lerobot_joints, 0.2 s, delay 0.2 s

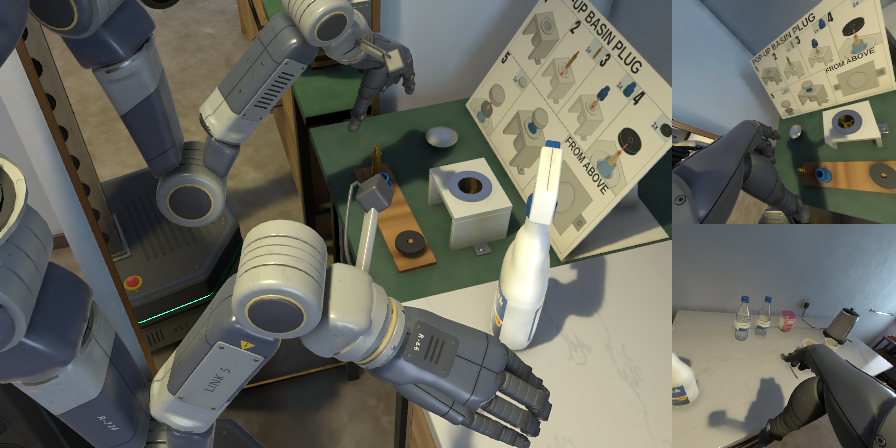R joints 2 21 1 128 -5 -100 30, 474 -214 270, 29 23 -93, 86 -49 14, 96, tips 15 -12 123, 21 106 124, 4 106 125, -13 107 122, -28 104 102. L joints -21 21 23 118 -34 -105 18, 437 282 203, -4 5 -100, -75 -66 0, 72, tips 15 12 123, 15 -106 124, 6 -43 75, -10 -40 66, -21 -40 59. Torso joints 702. Base. Camera 349 -560 866, 1 68 -73, 100 -5 -4
{"right_j1.pos": 1.8, "right_j2.pos": 21.0, "right_j3.pos": 0.6, "right_j4.pos": 127.6, "right_j5.pos": -4.6, "right_j6.pos": -99.6, "right_j7.pos": 29.6, "right_grip.pos": 100, "right_thumb_x.pos": 15.0, "right_thumb_y.pos": -12.1, "right_thumb_z.pos": 123.1, "right_index_x.pos": 21.1, "right_index_y.pos": 105.7, "right_index_z.pos": 124.2, "right_middle_x.pos": 4.0, "right_middle_y.pos": 106.3, "right_middle_z.pos": 125.3, "right_ring_x.pos": -12.5, "right_ring_y.pos": 106.7, "right_ring_z.pos": 121.6, "right_little_x.pos": -28.1, "right_little_y.pos": 104.4, "right_little_z.pos": 102.2, "left_j1.pos": -20.8, "left_j2.pos": 21.5, "left_j3.pos": 23.4, "left_j4.pos": 118.3, "left_j5.pos": -34.1, "left_j6.pos": -104.8, "left_j7.pos": 18.3, "left_grip.pos": 75, "left_thumb_x.pos": 15.1, "left_thumb_y.pos": 12.3, "left_thumb_z.pos": 123.0, "left_index_x.pos": 15.5, "left_index_y.pos": -105.5, "left_index_z.pos": 123.8, "left_middle_x.pos": 5.9, "left_middle_y.pos": -43.5, "left_middle_z.pos": 74.8, "left_ring_x.pos": -9.8, "left_ring_y.pos": -40.4, "left_ring_z.pos": 66.5, "left_little_x.pos": -20.9, "left_little_y.pos": -39.5, "left_little_z.pos": 59.3, "t1.pos": 702.4, "forward.pos": 0.0, "left.pos": 0.0, "turn_left.pos": 0.0}

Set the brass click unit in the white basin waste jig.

{"right_j1.pos": 1.8, "right_j2.pos": 20.9, "right_j3.pos": 0.6, "right_j4.pos": 127.5, "right_j5.pos": -4.6, "right_j6.pos": -99.4, "right_j7.pos": 29.6, "right_grip.pos": 100, "right_thumb_x.pos": 14.9, "right_thumb_y.pos": -12.0, "right_thumb_z.pos": 123.1, "right_index_x.pos": 21.1, "right_index_y.pos": 105.6, "right_index_z.pos": 124.3, "right_middle_x.pos": 3.9, "right_middle_y.pos": 106.3, "right_middle_z.pos": 125.3, "right_ring_x.pos": -12.6, "right_ring_y.pos": 106.7, "right_ring_z.pos": 121.6, "right_little_x.pos": -28.2, "right_little_y.pos": 104.3, "right_little_z.pos": 102.2, "left_j1.pos": -10.5, "left_j2.pos": 16.8, "left_j3.pos": 13.0, "left_j4.pos": 115.4, "left_j5.pos": -34.0, "left_j6.pos": -106.2, "left_j7.pos": 28.3, "left_grip.pos": 75, "left_thumb_x.pos": 15.0, "left_thumb_y.pos": 12.0, "left_thumb_z.pos": 123.1, "left_index_x.pos": 15.7, "left_index_y.pos": -105.7, "left_index_z.pos": 124.2, "left_middle_x.pos": 5.8, "left_middle_y.pos": -43.5, "left_middle_z.pos": 74.7, "left_ring_x.pos": -9.8, "left_ring_y.pos": -40.6, "left_ring_z.pos": 66.3, "left_little_x.pos": -20.6, "left_little_y.pos": -39.5, "left_little_z.pos": 59.3, "t1.pos": 703.1, "forward.pos": 0.0, "left.pos": 0.0, "turn_left.pos": 0.0}
